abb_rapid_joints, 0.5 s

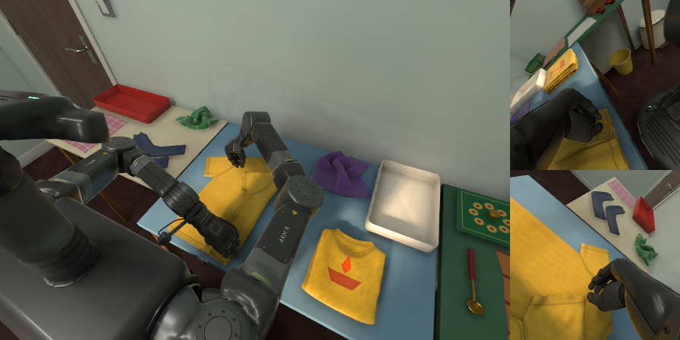R joints 81 3 -74 55 89 -73 -43, 553 70 53, 0 -14 -99, 0 99 -14, 3, tips 15 38 125, 21 56 125, 4 56 126, -13 56 122, -28 58 109. L joints 73 27 -93 132 56 -58 17, 243 -46 18, 0 0 -100, 0 100 0, 3, tips 15 -37 124, 21 -55 125, 4 -55 125, -13 -56 121, -28 -58 109. Torso joints 241. Base. Camera 33 -304 725, 57 34 -74, 46 -89 -5
T_ROB_R: MoveAbsJ [81.5,3.4,-74.2,55.5,89.5,-72.5,-42.7], vmax, fine, tool0;
T_ROB_R: g_MoveTo 3.3;
T_ROB_R: Set_thumb [15.1,37.6,124.6];
T_ROB_R: Set_index [20.9,56.0,125.4];
T_ROB_R: Set_middle [4.1,55.8,125.5];
T_ROB_R: Set_ring [-12.6,56.3,121.9];
T_ROB_R: Set_little [-28.0,58.3,108.8];
T_ROB_L: MoveAbsJ [73.3,27.1,-93.2,131.7,56.5,-57.5,17.0], vmax, fine, tool0;
T_ROB_L: g_MoveTo 2.6;
T_ROB_L: Set_thumb [15.3,-37.4,124.0];
T_ROB_L: Set_index [20.7,-54.8,125.3];
T_ROB_L: Set_middle [4.3,-55.2,124.7];
T_ROB_L: Set_ring [-12.7,-56.5,121.4];
T_ROB_L: Set_little [-27.8,-58.1,109.0];
Set_torso [241.3];
Set_base [0.0,0.0,0.0];

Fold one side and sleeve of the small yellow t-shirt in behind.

T_ROB_R: g_MoveTo 3.1;
T_ROB_R: Set_index [20.9,55.7,125.9];
T_ROB_R: Set_middle [4.1,55.9,125.6];
T_ROB_R: Set_ring [-12.6,56.2,121.9];
T_ROB_R: Set_little [-27.9,58.2,108.8];
T_ROB_L: MoveAbsJ [73.1,26.1,-93.2,131.1,56.1,-57.7,17.3], vmax, fine, tool0;
T_ROB_L: g_MoveTo 3.3;
T_ROB_L: Set_thumb [14.3,-38.4,124.9];
T_ROB_L: Set_index [21.7,-57.4,126.0];
T_ROB_L: Set_middle [3.3,-56.6,125.3];
T_ROB_L: Set_ring [-12.7,-56.4,121.5];
T_ROB_L: Set_little [-27.8,-58.1,109.1];
Set_base [-0.1,-0.2,0.0];
